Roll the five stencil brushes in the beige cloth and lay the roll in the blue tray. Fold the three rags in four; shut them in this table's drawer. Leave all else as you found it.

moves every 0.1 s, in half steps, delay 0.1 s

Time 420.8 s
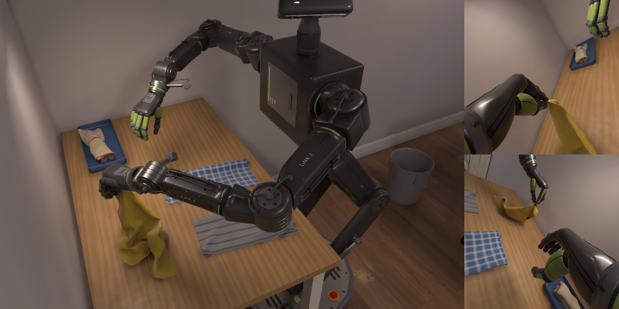C537 R423683520489597479456476413044t515518624i521577626m504577626r488576622l472578609e476631616 L411685451465591522577541452000t514457625i522447626m504453624r487452621l472451609e515651398

R503498507502502499500 L489536537499500498500
R502498506502500499500 L489536537499502496500
R502498506502500499500 L489536537
R502498506 L490536536499500498500
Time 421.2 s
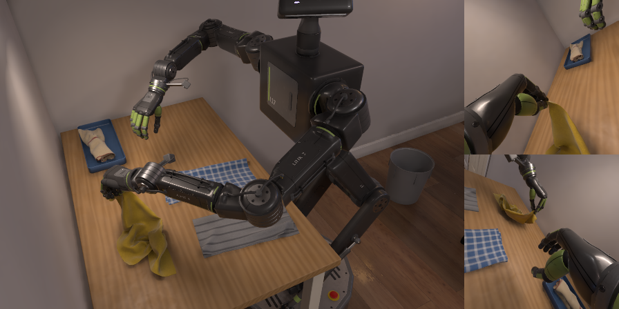C537 R423683521490598480456478413044t515518624i521577626m504577626r488576622l472578609e476631617 L408694460467592521578539451000t514457625i522447626m504453624r487452621l472451609e511655404

R502496506502500499500 L490538536497500499500
R503498507 L490540536497500499500
R501498508 L489544539499500496500
R503498507 L489548539499500496500
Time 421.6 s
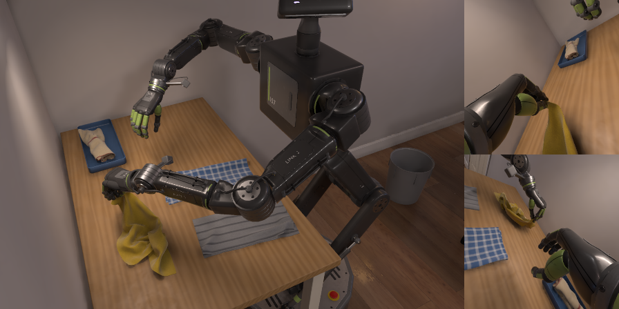C537 R423683523490598482456479413044t515518624i521577626m504577626r488576622l472578609e477631617 L405702467468593520578537450000t514457625i522447626m504453624r487452621l472451609e507658412

R503498507 L491548538
R502498506 L493540533497500499500
R501496504 L497530525
R503496501 L499514513499500498500
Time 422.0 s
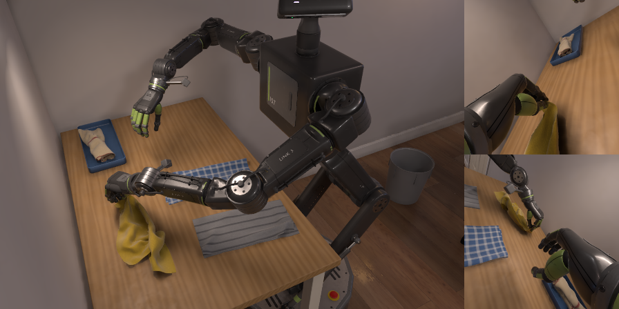C537 R423683525490598481456479413044t515518624i521577626m504577626r488576622l472578609e478630618 L403713475471594519579535449000t514457625i522447626m504453624r487452621l472451609e503662422

hold
L502496499
hold
hold
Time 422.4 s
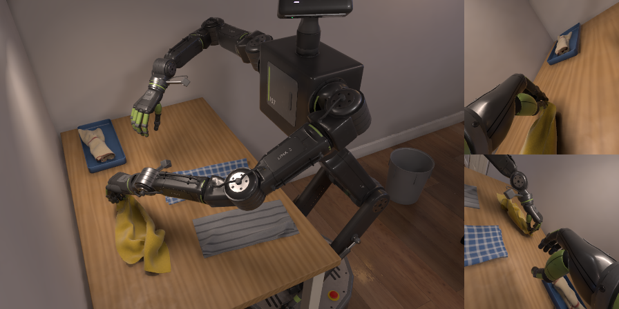C537 R423683525490598481456479413044t515518624i521577626m504577626r488576622l472578609e478630618 L402715477472594519579534449000t514457625i522447626m504453624r487452621l472451609e503663425

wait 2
Lt503482493
Lt502492496i499504498m500496500r500493501l498494502
L503496501t501511500i500488501m499484502r499483502l498484502
Lt501523500i499479499m500476501r499477501l499475501
Lt502525501i499479499m499479502r500478500l501480499
Lt500520500i499485498m501488499r501487499
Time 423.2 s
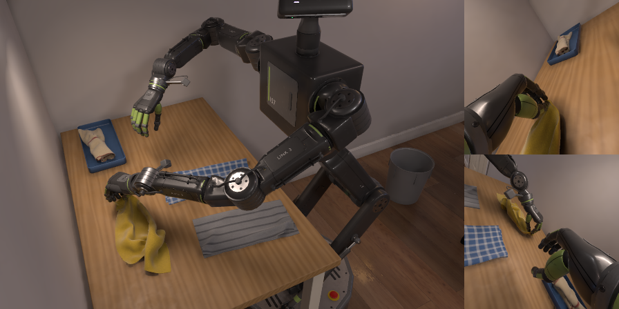C537 R423683525490598481456479413044t515518624i521577626m504577626r488576622l472578609e478630618 L402715477472594519579534449010t515464624i521438627m503440626r486438623l470437611e502663425

Lt500509499i500494499m501492499r501492499l502493499
Lr501497499l501495499
Lt500501500m500496500
hold
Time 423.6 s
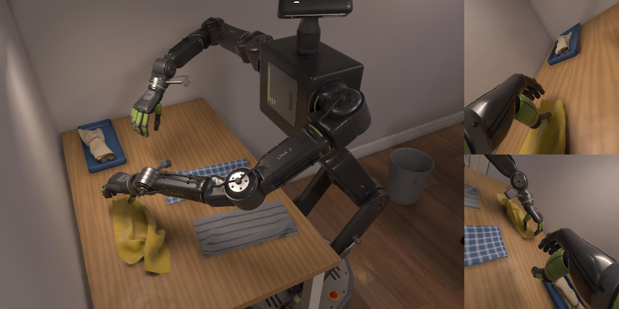C537 R423683525490598481456479413044t515518624i521577626m504577626r488576622l472578609e478630618 L402715477472594519579534449044t515483624i521424625m504424625r487423622l472422609e502663425

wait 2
L503496501
L501488502499500498500
L501482502497500497500e489480500
L501474502496500495500
